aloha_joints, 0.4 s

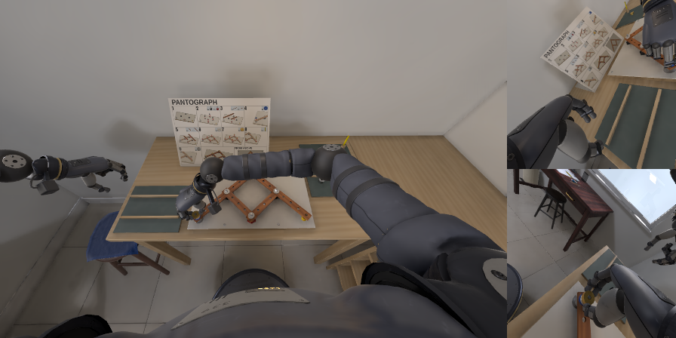R joints 66 7 -92 90 77 -50 -19, 388 157 70, 0 -1 -100, -16 99 -1, 17, tips 13 30 123, 24 63 125, 6 62 124, -9 40 59, -21 39 54. L joints 97 81 -114 95 115 -42 -43, 502 413 151, 0 -1 -100, -74 68 0, 41, tips 15 -19 124, 24 -75 125, 6 -75 125, -10 -40 65, -21 -39 59. Torso joints 737. Base. Head -9 53. Camera 125 -10 641, 60 -9 -80, -15 -99 0
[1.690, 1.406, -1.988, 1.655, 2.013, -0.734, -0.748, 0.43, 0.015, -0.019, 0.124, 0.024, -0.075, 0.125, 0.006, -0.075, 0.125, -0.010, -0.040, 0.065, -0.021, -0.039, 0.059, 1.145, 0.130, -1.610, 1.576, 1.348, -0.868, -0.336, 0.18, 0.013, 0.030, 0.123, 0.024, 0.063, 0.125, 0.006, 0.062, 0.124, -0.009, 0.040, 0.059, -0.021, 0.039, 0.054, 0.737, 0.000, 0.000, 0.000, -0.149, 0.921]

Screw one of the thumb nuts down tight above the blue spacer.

[1.691, 1.408, -1.988, 1.658, 2.010, -0.734, -0.746, 0.43, 0.015, -0.019, 0.124, 0.024, -0.075, 0.125, 0.006, -0.075, 0.125, -0.010, -0.040, 0.065, -0.021, -0.039, 0.059, 0.923, 0.136, -1.490, 1.804, 0.563, -1.158, 0.647, 0.03, 0.018, 0.055, 0.114, 0.022, 0.049, 0.120, 0.006, 0.051, 0.119, -0.010, 0.041, 0.057, -0.021, 0.040, 0.051, 0.737, 0.000, 0.000, 0.000, -0.148, 0.921]
